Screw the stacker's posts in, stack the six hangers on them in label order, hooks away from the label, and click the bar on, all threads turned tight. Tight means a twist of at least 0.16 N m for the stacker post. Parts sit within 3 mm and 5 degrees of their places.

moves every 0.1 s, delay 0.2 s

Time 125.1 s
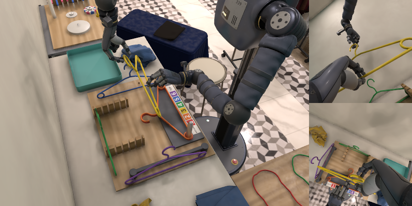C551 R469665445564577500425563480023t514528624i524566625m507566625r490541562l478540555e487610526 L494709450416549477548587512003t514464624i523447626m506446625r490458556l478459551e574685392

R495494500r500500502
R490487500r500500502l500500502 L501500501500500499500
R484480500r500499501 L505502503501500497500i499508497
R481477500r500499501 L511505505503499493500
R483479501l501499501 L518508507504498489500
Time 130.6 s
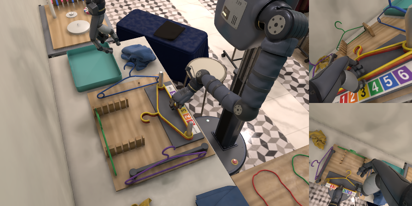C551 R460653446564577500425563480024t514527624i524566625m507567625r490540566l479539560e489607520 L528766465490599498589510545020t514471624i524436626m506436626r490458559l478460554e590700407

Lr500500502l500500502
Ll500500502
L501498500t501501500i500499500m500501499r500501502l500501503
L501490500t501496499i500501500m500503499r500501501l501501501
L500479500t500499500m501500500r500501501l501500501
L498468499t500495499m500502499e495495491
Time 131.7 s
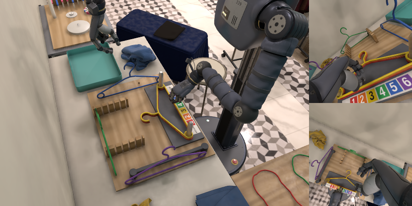C551 R460653446564577500425563480024t514527624i524566625m507567625r490540566l479539560e489607520 L527752464490599498589510545009t516463622i523438625m506440624r490460564l479461558e587697402

L453482474500501500500e479483488
L453481475500502500500e479483489
L454481476e479483491
L454482476e479483492
L454482476500501501500e479483494
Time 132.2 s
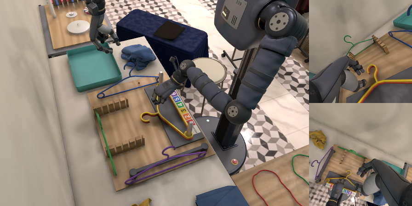C551 R460653445564577500425563480024t514527624i524566625m507567625r490540566l479539560e489607520 L505740452490599498589510544019t515470625i523436626m506436625r490460566l479461560e576689396

L454482475500502501500e480482495
L454481475e480482497
L454481475500501500500e479482500
L455482475500501500500e478481502
L454481475e477480504
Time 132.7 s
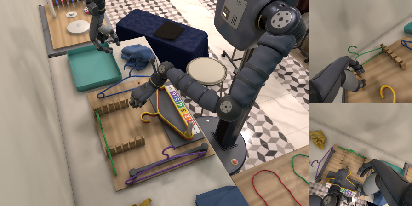C551 R460653446564577500425562480024t514527624i524566625m507567625r490540566l479539560e489607520 L478729437490599498591510541019t515470625i523436626m506436625r490460566l479461560e565679393

L454482475499501501500e477480506
L454481476499502501500
L456482476
L459483478500501500500
L468487482
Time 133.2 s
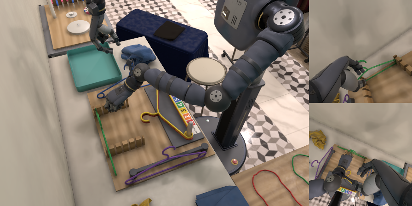C551 R460653446564577500425563480024t514527624i524566625m507567625r490540566l479539560e489607520 L454720424490599498592510539019t515470625i523436626m506436625r490460566l479461560e553669395

L478491488
L489496494
hold
hold
hold
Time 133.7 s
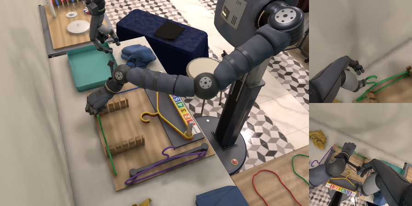C551 R459653446564577500425563480024t514527624i524566625m507567625r490540566l479539560e489607520 L439714416490600498592510538019t515470625i523436626m506436625r490460566l479461560e544661402

hold
hold
hold
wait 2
R502501502497496502500 L500508500
R504502505492490505500 L499516500
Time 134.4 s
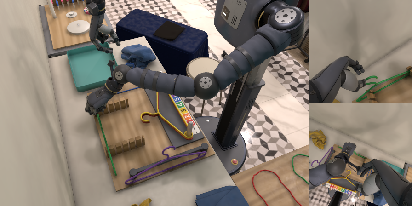C551 R460653446564577500425563480024t514527624i524566625m507567625r490540566l479539560e489607520 L439714416490599498592510538019t515470625i523436626m506436625r490460566l479461560e544661402

R505504510487484507500 L499520500500501500500
R506505513483480509500 L498518501
R508506515481477510500e494511548 L498517501
R509505515481476511500 L499514501t500495500i500505500m500504500
R509506514481475511500 L500508500t500494500i500506500
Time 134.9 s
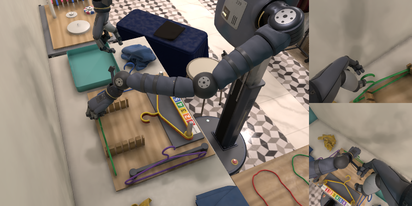C551 R461655449556583499426550454024t514527624i524566625m507567625r490540566l479539560e486610534 L438721415490599498592510537019t515470625i523436626m506436625r490460566l479461560e543664405

R509506514480475511500 Lt500494500i500506500m500505500
R509507514480475511500 Lm500505500
R508507515480476511500 Lt500495499i500504499m500502500r500500499l500500499
R508507516480476511500 Lt501489496i499507497m500504498r500500497l500500497
R508507516480475511500 L499500500501500499500t501485495i499508497m500505497
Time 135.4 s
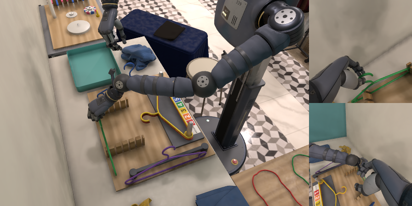C551 R466659457539591488454508411024t514527624i524566625m507567625r490540566l479539560e486621557 L438725415490599498592510537007t515464625i524443626m506442625r490460566l479461560e543665407

R508508515481475511500e508528519 Lt501489496i499506498m500504498r500500497l501500497
R508508514481475511500 L500497499500500499500t501489496i499507498r500500497l501499498
R507507514480475511500 L501490499500500499500r500500497l501499498
R507508515480475511500 L500481499t501488496i498508497m499505498r500500497l500500498
R507508514481475511500 L500470500t501485495i498509497m499506498r500500497l500500498e499488487
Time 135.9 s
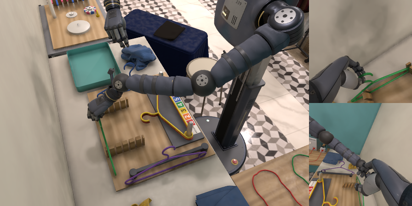C551 R469663464529591470500468405024t514527624i524566625m507567625r490540566l479539560e490636569 L438725415491600499592508537004t515462624i524444626m506443624r490460562l479460556e542664408

R507507513483477510500 L500462501l500500498
R505506510486482508500 L500453500t502484494i498510496m500506497r500499498l500499498
R504504507490488506500 L501448499l500499498
R503502503495493503500 L501445499
L501445500i498508497r499499499l500499499
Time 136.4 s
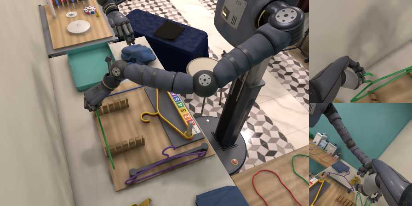C551 R472666470529584454540445427024t514527624i524566625m507567625r490540566l479539560e493649570 L437705416491600499592508537003t515462624i524444625m506443625r490460558l479459553e542658402

L505448501501503502500e502480484
L512453502502506505500e510487476
L519467503503510508500i498509497r500499499e520499470
L524479503504513511500
L527487503504515512500
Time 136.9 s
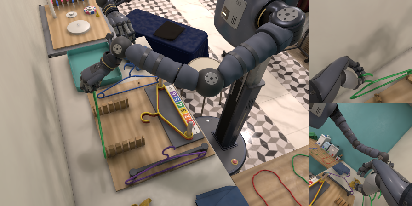C551 R472667471530583452544444430024t514527624i524566625m507567625r490540566l479539560e493651569 L440681416488599500593511534003t515462624i524445625m506443624r490459557l478458551e543649393

L527488504504515512500
L526488505505515512500
L525489505505514512500
L525489504504514512500
L526489504504515512500
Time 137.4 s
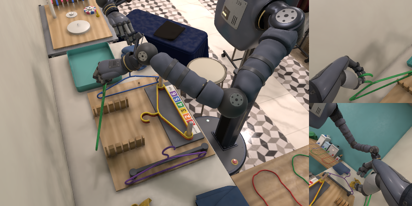C551 R473667471530583453544444430024t514527624i524566625m507567625r490540566l479539560e493651569 L452672419468594513595530511003t515462624i524445626m506443625r490458556l478458551e560654378

L526489503505515512500
L525489503505514512500
L525489504504515511500
R500500501 L525490505504515511500e528488483
L525490504505515512500e527486485
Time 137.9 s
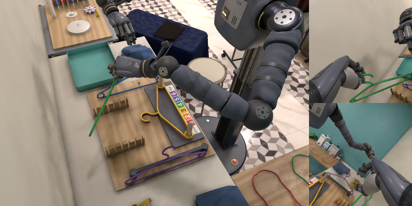C551 R473666471530583453544444430024t514527624i524566625m507567625r490540566l479539560e493650569 L467665422453582531584553488003t515462624i524444626m506443625r490458556l478458551e577657368

L525489503505515512500e524496491
L524489503504514512500e521513499
L524490504504514512500t504485494i497510496r500499499e518528507
L524489505505515512500
L524489505505515512500
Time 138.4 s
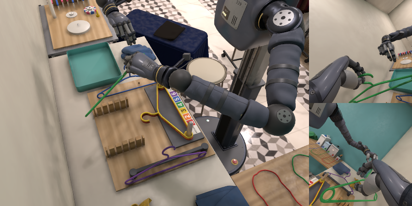C551 R473667471530583453544444430024t514527624i524566625m507567625r490540566l479539560e493651569 L480659424447569550565571472003t515461624i524444626m506443625r490458556l478458551e591656362

L524489505504515512500
L523489505504515513500
L522490504504515512500
L521491504504514511500
L516493504503511508500
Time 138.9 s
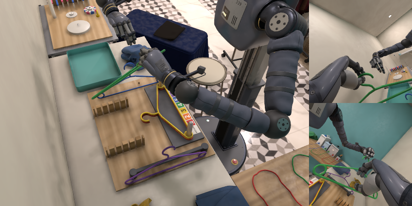C551 R473666471530583453544444430024t514527624i524566625m507567625r490540566l479539560e493651569 L492652427449552568539585464003t516461624i523443626m506443625r490457556l478458551e597672370

L511495503502508506500
L506497501t502486495
L503499501
L501499501501501500500
hold
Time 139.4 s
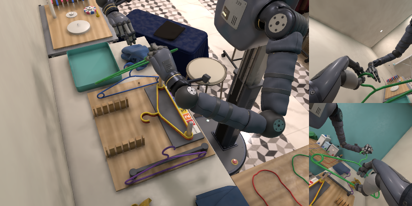C551 R473667471530583453544444430024t514527624i524566625m507567625r490540566l479539560e493651569 L499649429454544577524590463003t516461623i523443626m506443625r490457556l478458551e597678375

hold
R502507496498500498500e500503498
R504515491495499497500e502510495 L500500500
R505522487492499496500
R506524485491499495500
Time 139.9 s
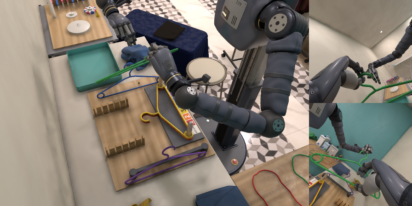C551 R473668470531581451543442431024t514527624i524566625m507567625r490540566l479539560e493651569 L499649429455544578523590463003t516461623i523443626m506443625r490457556l478458551e597678375

R507525484490499495500
R507524485491499495500
R507522486493499496500
R507518487496499498500
R507514488
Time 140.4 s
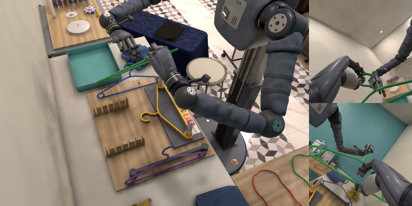C551 R477681462539570440539428442024t514527624i524566625m507567625r490540566l479539560e496663562 L499649429455544578524590463003t516461623i523443626m506443625r490457556l478458551e596678375

R506511490499500500500e501504495
R504506494
R501502499 Lt501487496m499507497
hold
Rt501504500i500497500m499496500
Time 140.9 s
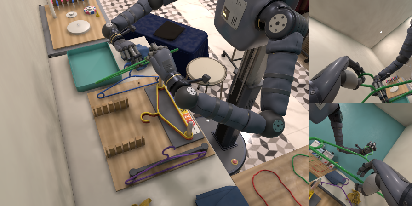C551 R480686456541567438538426445024t514527624i524566625m507567625r490540566l479539560e497667558 L499649429455544578524590463003t516461623i523444626m506443625r490457556l478458551e596678375

Rt501505500i500496500
Rt500505500i500496500m500496500
Rt500504500i500496500m500496500 Lt502487495i499508497
Rt500504500i500496500m500496500 Lt502488495i500506498
Rt500504500i500496500m500496500
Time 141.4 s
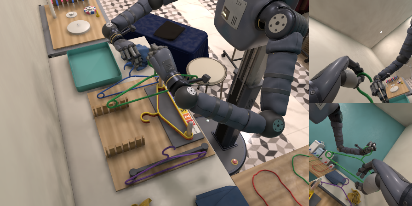C551 R480686457540567438538426445015t515532624i524562625m506562625r490540566l479539560e497667558 L499649429455544578523590463000t515457623i522448624m505448623r490457556l478458551e596678375

Rt500504500i500495500m500496500 Lt500502502i501501501m501500503r500503510l501503508
Rt500504500i500495500m500496500 Lt500507502i500501501
Rt500504500i500495500m500496500 Lm501501502
Rt500505500i500495500m500495500 Lt500497499i499502499m500500499
Rt500505500i500496500m500495500 Lt501488497i498504498m499503498r500499498l500499499
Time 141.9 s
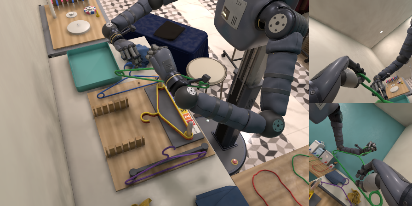C551 R480686457540567438538426445004t515537624i524556625m506557625r490540566l479539560e497667558 L499649429455544578523590463000t515459624i524448626m506447625r490460563l479461557e596678375

Rt500503500m500497500 Lt502482494i498506497m499505496r500500497l501500497
Rt500497500i500503500m500503500 Li498507497r500500497l501500497
Rt500490500i500510500m500511500 Lt502486494m500505497r500500497l501500497
Rt500487500i500514500m500514500 Lr500500497
Rt500489500i499512500 Lm500505498r500500497l500500498
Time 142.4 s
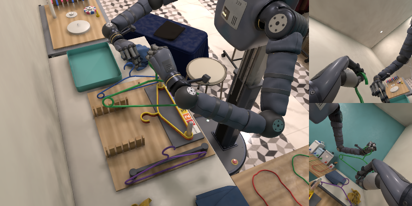C551 R480686457540567438538426445000t515541625i524552626m506552625r490540566l479539560e497667558 L499649429455544578523590463000t515456623i523449625m506449624r490460563l479461557e596678375

Lr500500497l500500498
Lt501492497i499505498m500503499l500499498
Lt501500500i500501499m500499500r500499497l500499498
Lt501496499i499503499m500501500r499499499l500499499
Lt502489496i498506498m499504498r499498500l500499500
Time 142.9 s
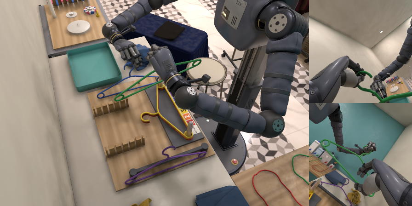C551 R480686457540567438538426445023t515528625i523567626m506566625r490540566l479539560e497667558 L499649429455544578523590463000t515456623i524449625m506448624r490460558l479460553e596678375

Lt502486494i498508497m499506497r500498500l500499500
Lt502486494l500499499
Lt502488495r500499498
Lt501493498i499505498m500503499
R499498502 Lt501497499i499503499m501501500
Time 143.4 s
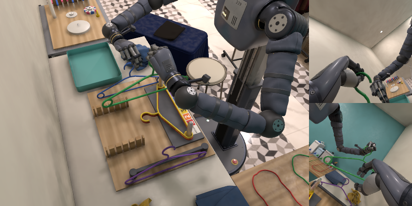C551 R480686457540567438538426445024t515528625i523567626m506566625r490540566l479539560e497667558 L499649429455544578523590463000t515455623i524450625m505449624r490458557l478459552e596678375

R496493506
R494489510e501500504 Lt501495498
R493487512e502501504 Li499504499m500502499
R494490510 Lt501493498
R496493506 Lt501491497i498506498m499503498
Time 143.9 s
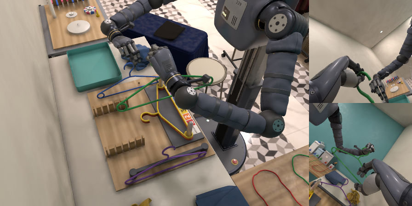C551 R478683460540567438538426445024t515528625i523567626m506566625r490540566l479539560e497667559 L499649429455544578523590463000t515456623i524449625m506448625r490457556l478458551e596678375

Lt501490496i498506497m499504498
Lt501488495i498507497m499505497
Lt502490496i498505497m500504498
hold
R501500500 Lt502489496i498506498m500504498
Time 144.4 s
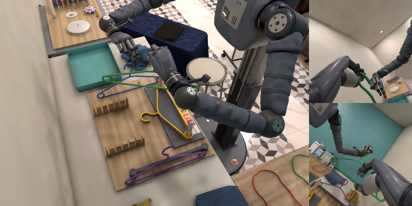C551 R476681462540567438538426445024t515528625i523567626m506566625r490540566l479539560e497666560 L499649429455544578523590463000t515455623i524450625m505449624r490457556l478458551e596678375

Lt502487495i498508497m500505497
Lm500506497
hold
hold
hold
